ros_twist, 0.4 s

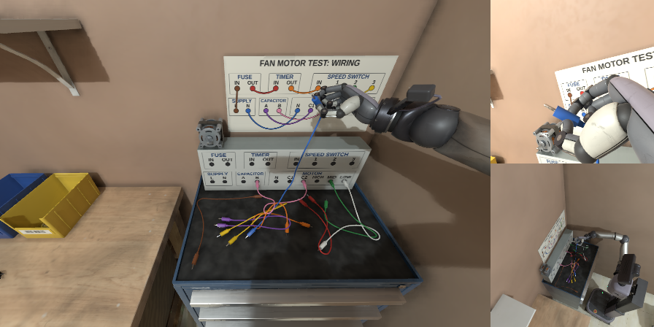R 534 -98 1386, 0 97 -26, 93 9 34, 1, tips 14 29 90, 15 47 91, 5 38 53, -8 36 47. Base. Head 6 38. Camera 136 6 1530, 79 8 -61, 10 -100 0

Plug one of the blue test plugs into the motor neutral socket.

twist: {linear: {x: 0.010, y: -0.060, z: 0.206}, angular: {x: 0.54, y: -0.13, z: -0.07}}
gripper: {position: 0.000}
thumb: {thumb_x: 0.000, thumb_y: 0.000, thumb_z: 0.000}
index: {index_x: 0.000, index_y: 0.000, index_z: 0.000}
middle: {middle_x: 0.000, middle_y: 0.000, middle_z: 0.000}
ring: {ring_x: 0.000, ring_y: 0.000, ring_z: 0.000}
cmd_vel: {linear: {x: 0.000, y: 0.000}, angular: {z: 0.000}}
head: {pan: 0.00, tilt: 0.00}
